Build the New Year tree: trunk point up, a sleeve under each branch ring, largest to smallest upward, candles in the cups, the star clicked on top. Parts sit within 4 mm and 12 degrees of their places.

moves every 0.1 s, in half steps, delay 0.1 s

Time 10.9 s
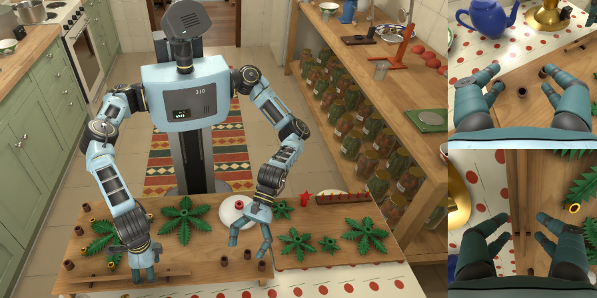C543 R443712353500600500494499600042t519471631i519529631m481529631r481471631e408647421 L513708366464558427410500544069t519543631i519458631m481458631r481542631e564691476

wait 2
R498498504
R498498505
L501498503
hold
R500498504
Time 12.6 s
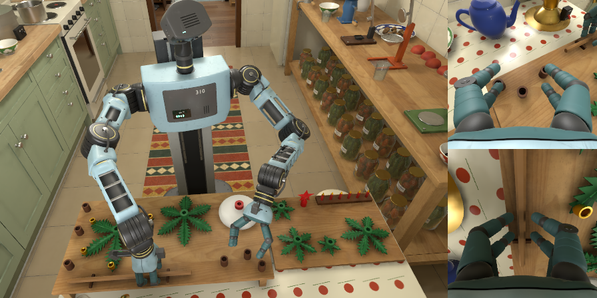C543 R444719354500600501494499600025t519480631i519521631m481521631r481479631e408650420 L513708366464558427410500544069t519543631i519458631m481458631r481542631e564691476

R498498504t500505500i500495500m500495500r500505500
Rt500505500i500495500m500495500r500505500
Rt500505500i500495500m500495500r500505500
Rt500505500i500495500m500495500r500505500
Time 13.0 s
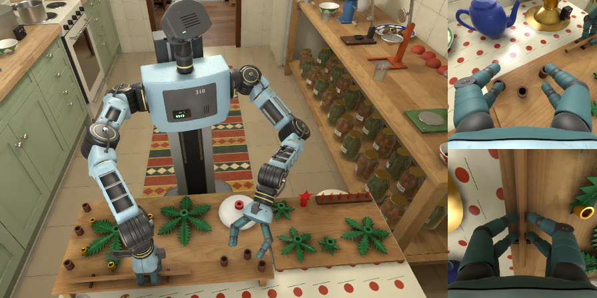C543 R444720354500600500494500600012t519486631i519515631m481515631r481485631e408650420 L513708366464558427410500544069t519543631i519458631m481458631r481542631e564691476

Rt500500499i500499500m500500499r500505500
Rt500504498i500494498m500494498r500505498
Rt500510495i500485493m500485493r500514493
R498498504t500515493i500477488m500476489r500521489
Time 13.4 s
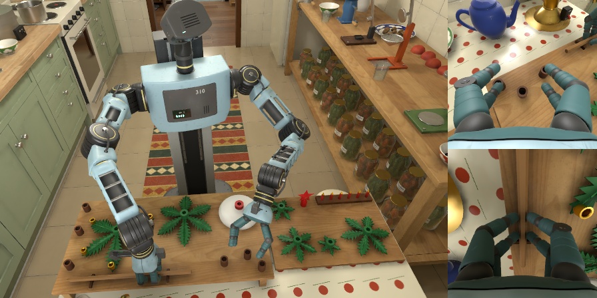C543 R444720354500600500494500600011t519487631i519514632m481514631r481488632e408650420 L513708367464558427410500544069t519543631i519458631m481458631r481542631e564691476

R498482504t500516493i500476487m500476488r500522488
R498460504i500477488
R501432503t500510496i500484492m500483492r500516492
R500410504t500504499i500492497m500489496r500510496
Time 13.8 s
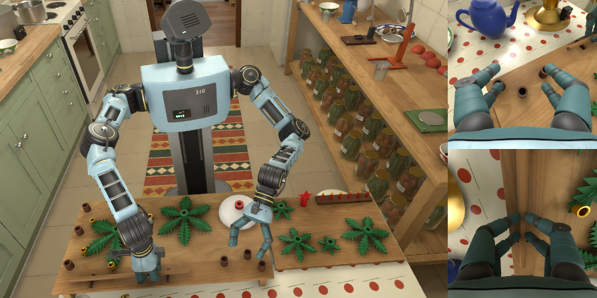C543 R444717354500600500494500600004t519491630i519511630m481512631r481489630e407648420 L513708366464558427410500544069t519543631i519458631m481458631r481542631e564691476

R498398504t500501500i500497499m500492497r500507497
R498400504t500501500i500497499m500497499r500503499
R500418504t500500502i500501503m500501503r500499503
R500440504t500501502m500500503
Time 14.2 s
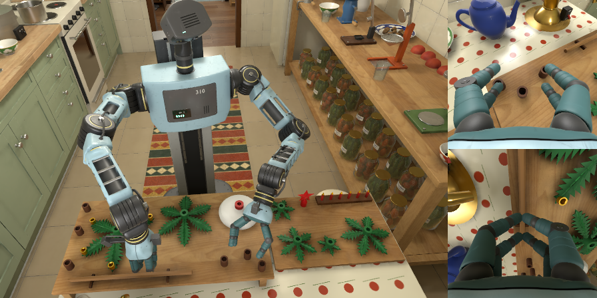C543 R444700354500600500494500600000t519493629i519507629m481507629r481494629e407642422 L513708367464558427410500544069t519543631i519458631m481458631r481542631e564691476

R498466504500500500500t500502501i500500502m500499502r500501502
R499482502t500503500i500496500m500496500r500503500
R499494502t500506497i500490496m500490495r500510496
Rt500512494i500482490m500481490r500518490
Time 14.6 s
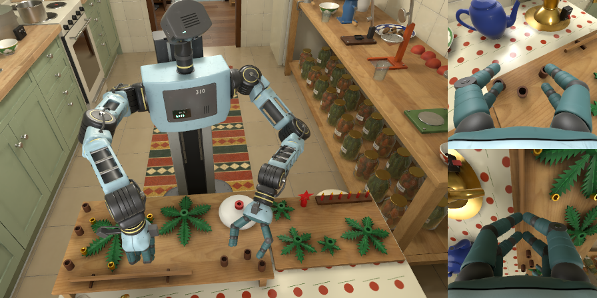C543 R444692354500600500494500600000t519494631i519508631m481507632r481493631e408639422 L513708366464558427410500544069t519543631i519458631m481458631r481542631e564691476

Rt500507497i500490495m500490495r500510495
R498500504t500503499i500496498m500496498r500505498
R498512504t500495501i500503500m500503500r500497500
R498528504t500484501i500515501m500515501r500485501
R500548504t500477500i500522500m500522500r500477500
